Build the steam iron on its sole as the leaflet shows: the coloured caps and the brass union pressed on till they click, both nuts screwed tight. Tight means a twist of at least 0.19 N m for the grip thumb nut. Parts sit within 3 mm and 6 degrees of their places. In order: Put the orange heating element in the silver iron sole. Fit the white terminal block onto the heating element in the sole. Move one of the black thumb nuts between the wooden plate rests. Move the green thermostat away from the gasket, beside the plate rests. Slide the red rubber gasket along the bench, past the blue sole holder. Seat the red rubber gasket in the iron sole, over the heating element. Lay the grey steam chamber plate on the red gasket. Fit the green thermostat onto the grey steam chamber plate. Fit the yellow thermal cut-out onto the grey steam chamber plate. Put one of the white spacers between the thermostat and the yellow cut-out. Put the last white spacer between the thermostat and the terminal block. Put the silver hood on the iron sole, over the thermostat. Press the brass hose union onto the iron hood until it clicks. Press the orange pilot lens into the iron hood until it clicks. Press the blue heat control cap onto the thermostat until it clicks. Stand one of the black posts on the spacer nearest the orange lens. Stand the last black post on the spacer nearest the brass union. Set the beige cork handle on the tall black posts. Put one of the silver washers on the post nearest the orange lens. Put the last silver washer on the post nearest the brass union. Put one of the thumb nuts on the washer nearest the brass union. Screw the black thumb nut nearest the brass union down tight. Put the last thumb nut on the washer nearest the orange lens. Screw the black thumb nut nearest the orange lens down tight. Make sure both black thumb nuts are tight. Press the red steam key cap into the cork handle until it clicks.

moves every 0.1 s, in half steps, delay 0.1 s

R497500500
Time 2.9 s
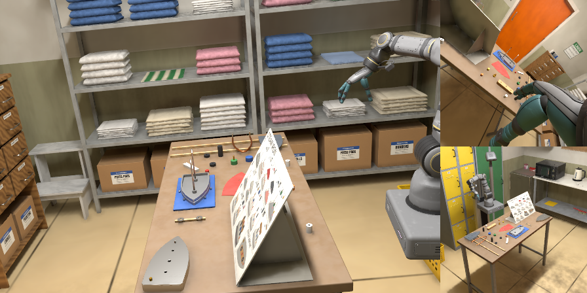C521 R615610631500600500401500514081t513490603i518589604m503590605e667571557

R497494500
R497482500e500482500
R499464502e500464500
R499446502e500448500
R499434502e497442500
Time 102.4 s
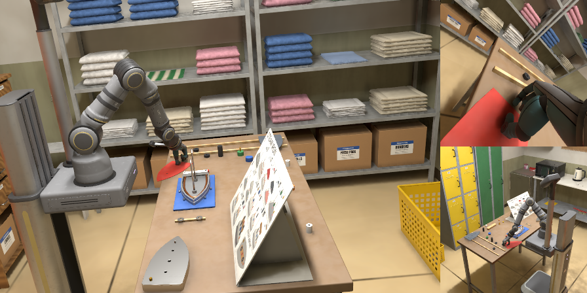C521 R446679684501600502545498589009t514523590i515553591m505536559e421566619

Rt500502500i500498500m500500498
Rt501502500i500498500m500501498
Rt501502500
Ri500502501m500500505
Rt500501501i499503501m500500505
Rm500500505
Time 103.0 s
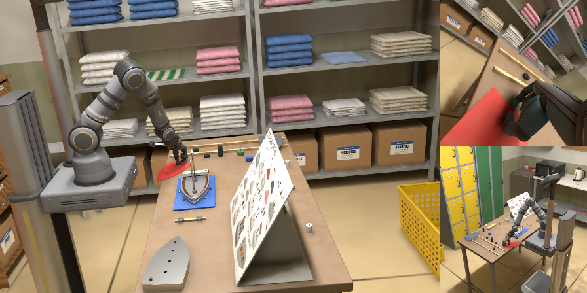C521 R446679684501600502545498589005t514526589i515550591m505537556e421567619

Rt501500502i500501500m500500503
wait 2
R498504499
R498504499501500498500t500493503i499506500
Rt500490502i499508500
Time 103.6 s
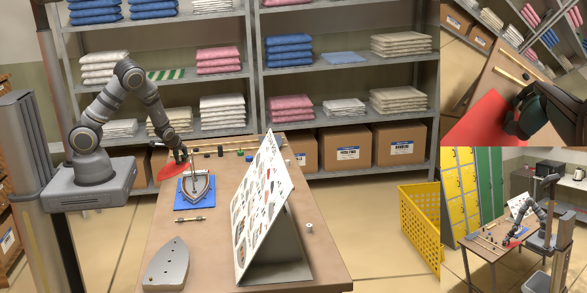C521 R446679684501600502545498589006t515526590i515553591m505537562e421566619

Rt499489502
Rt499488502
hold
Rt500491501
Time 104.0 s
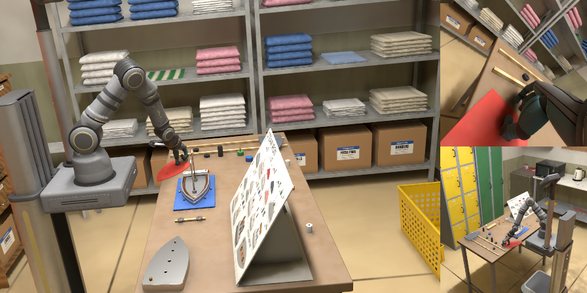C521 R446679684502600502545497589017t514519590i514561591m505537562e421566619

hold
hold
Rt500495501
hold
Rt500496501
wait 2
Rt500501501i500495500
Rt501508500
Rt501509500i500495500
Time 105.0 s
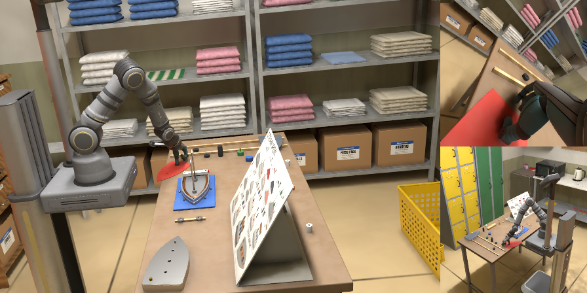C521 R446679684502600502545497589019t513517590i514560592m505537562e421566619

Rt501506501i500499500
Rt500499500i500497499m500500499
Rt500500499i500497499m500500497
Ri500496499
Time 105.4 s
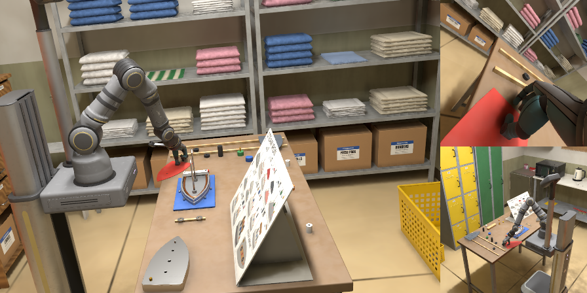C521 R446679684502600502545497589012t514522590i514556592m505537562e421566619

Ri500497499m500500497
Rt501502501m500500497
Ri500498500
Rm500500498
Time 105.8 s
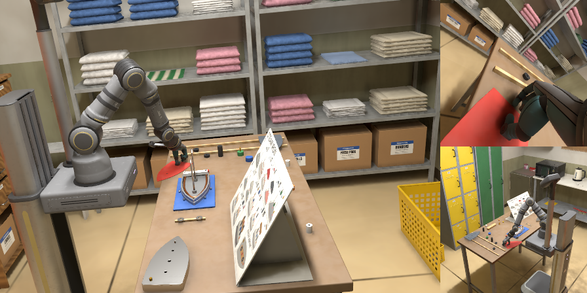C521 R446679684502600502545497589010t514522589i515552590m506537558e421566619

Rt500502500
Ri500499500
Rt500502500
hold
Rt501502500
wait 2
R500490500502504501500t500500501i500501501
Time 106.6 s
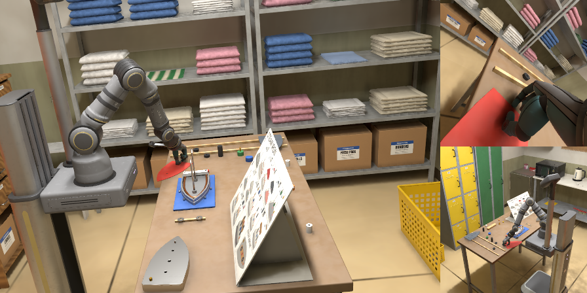C521 R446679684502600502545497589004t514526589i515550590m506537556e421567619

R500478500502508501500t500499501i500502501m500500501
R501472498500520503500m500500502
R501474498499532502500t500500501i499502501m500500505
R501478498497542503500m500500505
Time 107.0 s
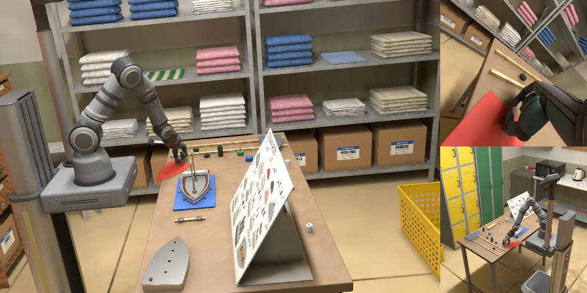C521 R446676684501600503550497586006t514525590i515551591m506537558e419565619

R503480500497548503500
R504480498499550502500
R506480500500550503500
R507480498500550503500
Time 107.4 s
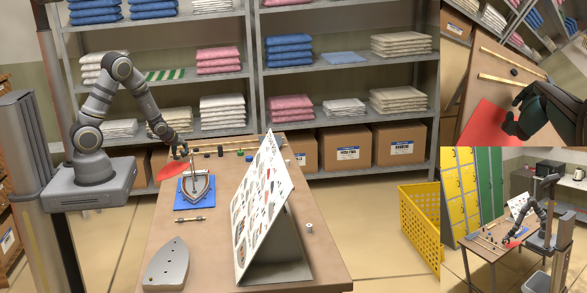C521 R446674684500600501568499573006t515526591i515553592m506537562e409560627

R507480498499548504500
R507484498499548502500e445492543
R506486500499550502500e451498539
R506488500499550502500e459500536
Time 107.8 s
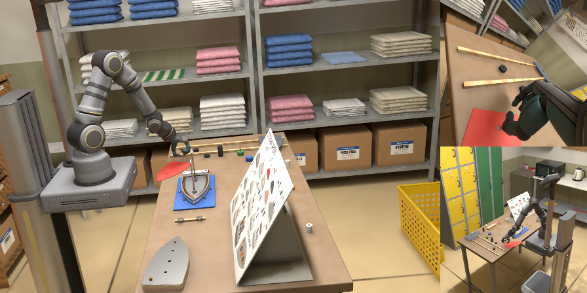C521 R448670684498600502587501549006t515526591i515553592m506537562e400558634

R506490500497550503500
R504492498499550504500
R503492497499550504500
R503492497499550504500
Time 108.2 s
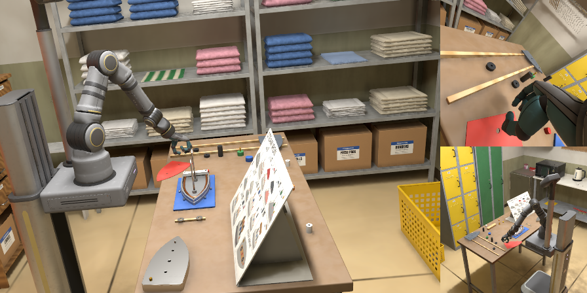C521 R448669684498600501596502527006t515526591i515553592m506537562e395558639

R503492497499550504500
R503492497499550504500
R504492498499550504500
R503492500499550504500
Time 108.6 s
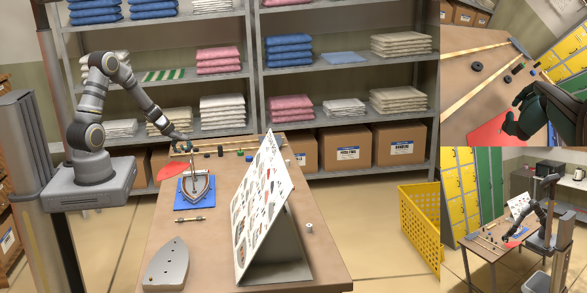C521 R449668684496600502600504500006t515526591i515553592m506537562e395559640

R504492498499548504500
R503492497499546504500
R503492497497544503500
R501494498499538502500
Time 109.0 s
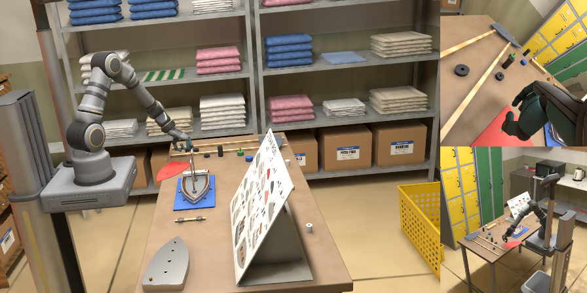C521 R449666684494600503595506470006t515526591i515553592m506537562e397560642

R503494500499528502500
hold
R503498497500508500500
hold
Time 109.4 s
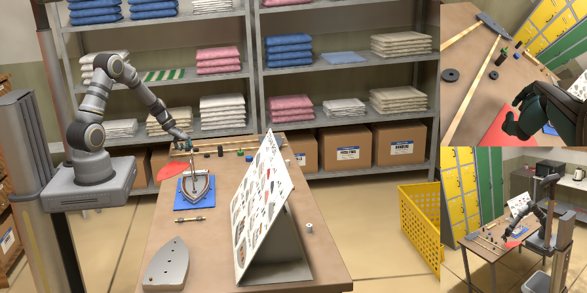C521 R449666684494600503590507456006t515526591i515553592m506537562e398562644

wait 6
R503498497
hold
hold
hold
hold
Rt500497503i499504504m499500503
Rt500491510i499515512m499503518
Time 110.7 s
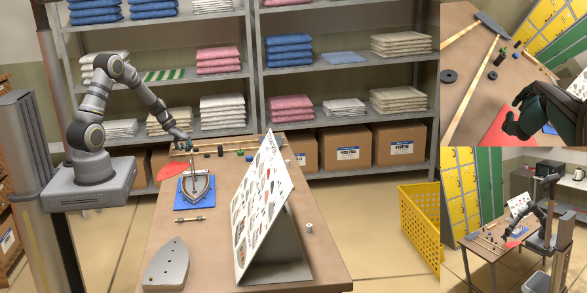C521 R450666684494600503589507456006t515526591i515553592m506537562e398562644

Rt501478514i501527513m498521536
Rt498469509i503527507m498541537
Rt500477504i504518501m499548524
Rt499487499
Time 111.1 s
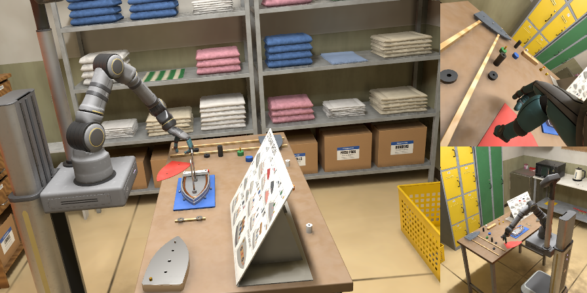C521 R450666684494600503589507456060t514500605i516582606m503564602e398562644

Rt499494499i502504499
Rt499496499i501503499m500506499
Rt499497499
hold
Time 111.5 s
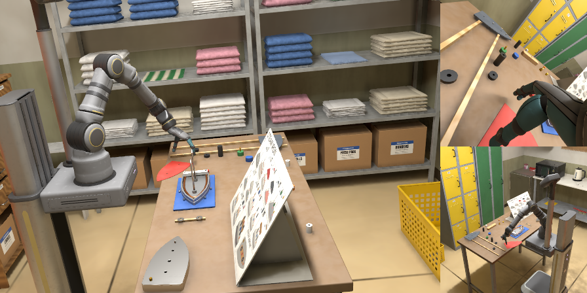C521 R450666684494600503589507456081t513490604i518589604m503588605e398562644

R500502497m500501500
R500514497
R498528496
R498540496e503518524
R498544496e503520524
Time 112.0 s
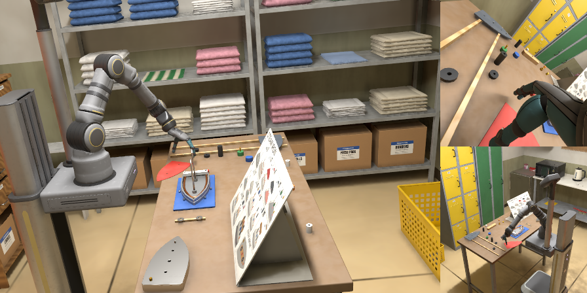C521 R450667684494600503589507456081t513489603i518589604m503590605e399563645

R498538499e503520521
R498530499e504516517
R493518502502496501500e499508510
R485508505502492501500
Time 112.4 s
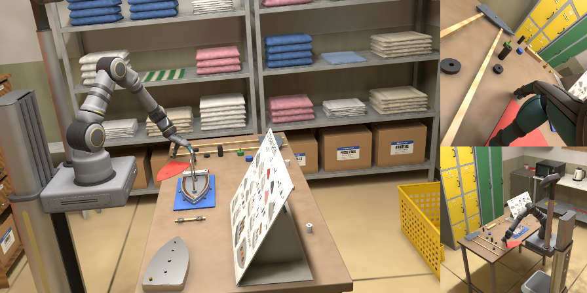C521 R449673684494600503589507456081t513490603i518589604m503590605e399566648

R479502509500486500500
R477500509500480500500
R475500510500474500500
R474500509502472501500m501498500
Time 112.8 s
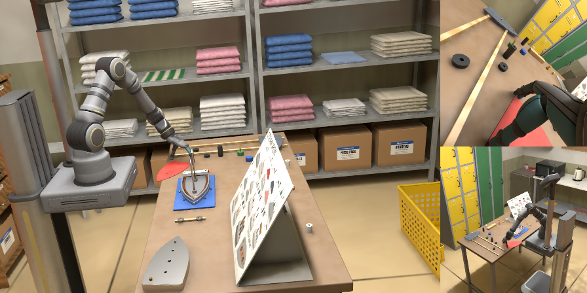C521 R447675685494600503592506461081t513490603i518589604m503591605e398566649

R477500509502474501500
R481500507502478501500m501497501
R487500502499484502500
Rm500497501
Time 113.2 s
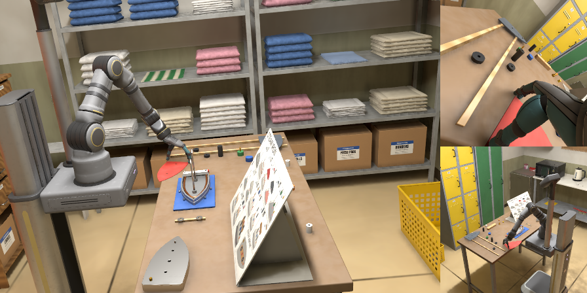C521 R443675687494600502597507475081t513489603i518589604m504591605e396564648

hold
hold
R501500498502500501500
Rm500496501
hold
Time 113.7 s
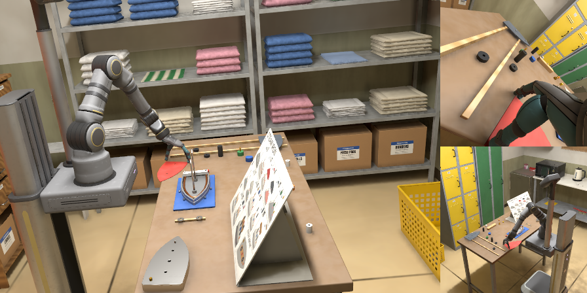C521 R442675687493600501597507479081t513489603i518589604m504591605e396564648

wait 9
Rm500496500
hold
hold
hold
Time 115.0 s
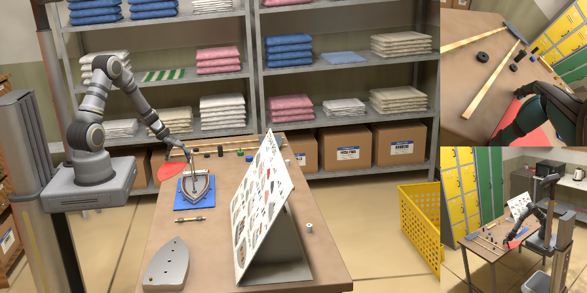C521 R442675687493600501597507479081t513489603i518589604m504588605e396564648

hold
Rm499499501
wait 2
R494502500500494500500m500500501
R489502501500488500500
R483502501502482501500
R480502502502480501500
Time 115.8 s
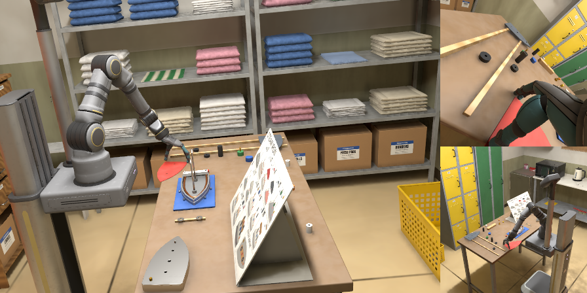C521 R441675687494600501598506482081t513489603i518589604m503591606e395563647

R482502503502480501500m501498500
R485498503500484503500m501497500
R493482502500488503500
R501458498
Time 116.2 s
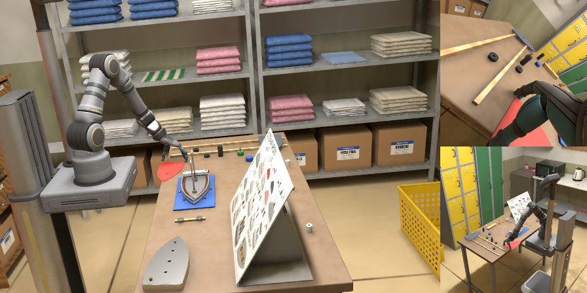C521 R438675688493600500599507492081t513489603i518589604m503590605e394562647

R505428497500498500500m500499500
R505408497m500501500
R504410498
R501426498
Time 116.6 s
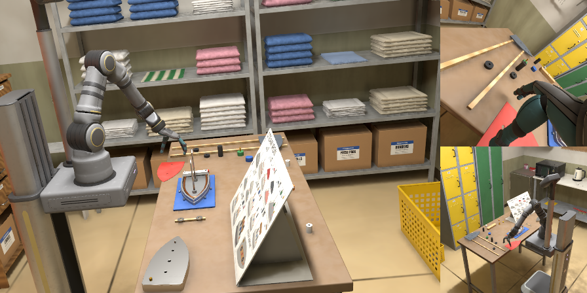C521 R438664688493600500600507494081t513489603i518589604m504589606e392558640

R501454498
R501476498
hold
hold
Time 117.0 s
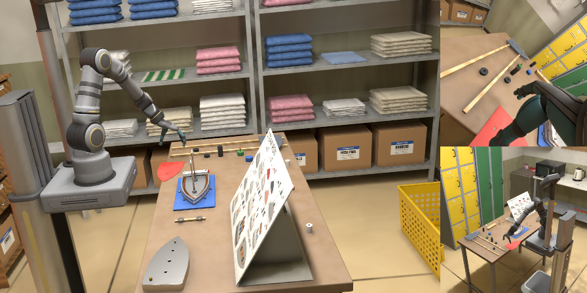C521 R439656688493600500600507494081t513489603i518589604m504589606e390555634

hold
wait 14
B497495500
B492486500
B486476500
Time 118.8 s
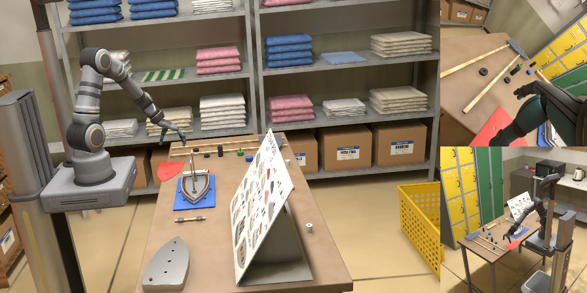C521 R438657688493600500600507494081t513489603i518589604m504589606e390555634

B480466501
B475457501
B472451501
B469446501
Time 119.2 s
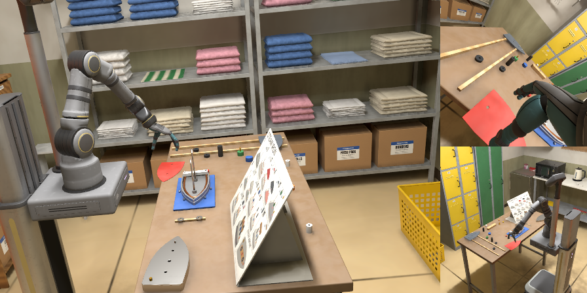C521 R431656674493600500600507494081t513489603i518589604m504589606e382554620

B467443501
B466442501
B467444501
B470448501
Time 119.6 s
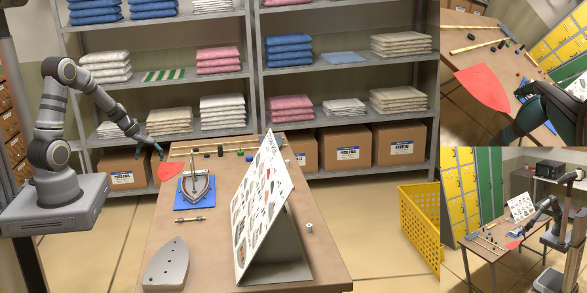C521 R417656650493600500600507494081t513489603i518589604m504589606e369555596

B473454501
B477461501
B482470501
B489480500
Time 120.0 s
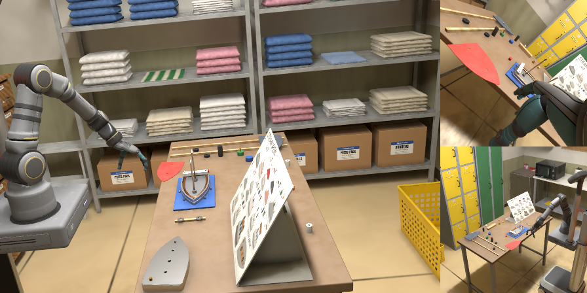C521 R405656630493600500600507495081t513489603i518589604m504589606e357555576

B495490500
hold
hold
hold
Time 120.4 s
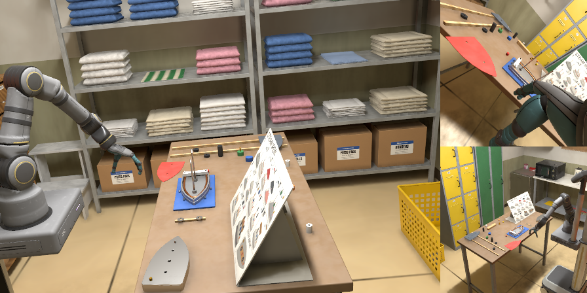C521 R402656624493600500600507495081t513489603i518589604m504589606e354555571

hold
hold
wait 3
R505498504501496498500
R508496515503492497500
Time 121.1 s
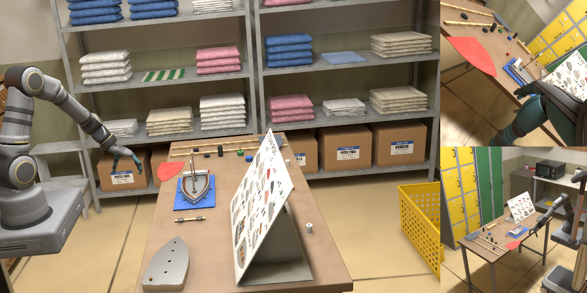C521 R402656625493600500600507495081t513489603i518589604m504589606e354555571

R512494532506482492500
R515490550508474488500
R517488570510462485500
R517484588513452482500
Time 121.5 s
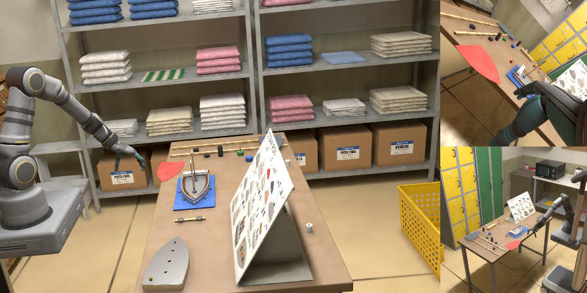C521 R404655630497600503600502505081t513489603i518589604m504589606e355555572

R510482606514442480500
R501480619515432479500
R485482629513422479500
R465486633510412479500
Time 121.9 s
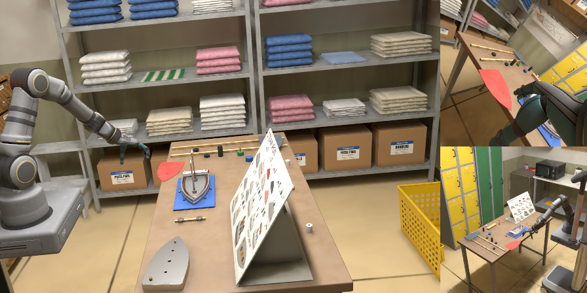C521 R406653648506599510593491536081t513489603i518589604m504589606e356557576

R447494631506404481500
R427504622499398483500
R412516606490394484500e505530544
R403530586480390483500e502534544
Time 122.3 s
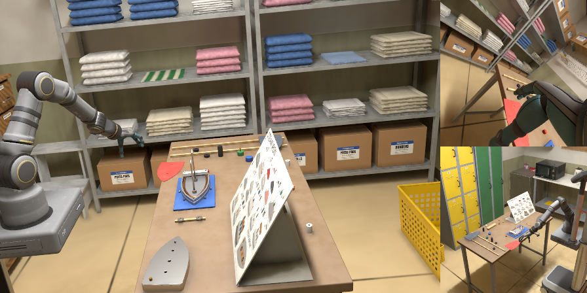C521 R399652666510598516567482572081t513489603i518589604m504589606e357561581

R401544558469390481500e501536545
R410560528459392478500e502540544
R428570499447396473500e502542544
R451576474438402468500e501544543
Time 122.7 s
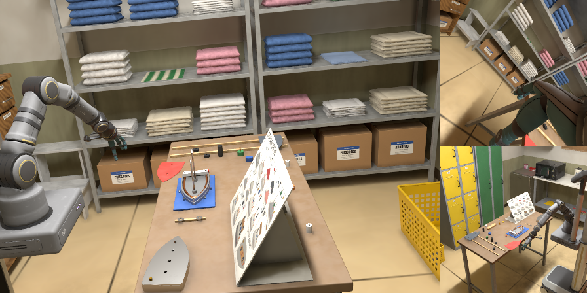C521 R382660678514599506505494600081t513489603i518589604m504589606e357566589

R481574455433412461500e498544543
R511566444428420455500e495546540
R540552437428430446500e490546539
R566532441427440438500e489546538
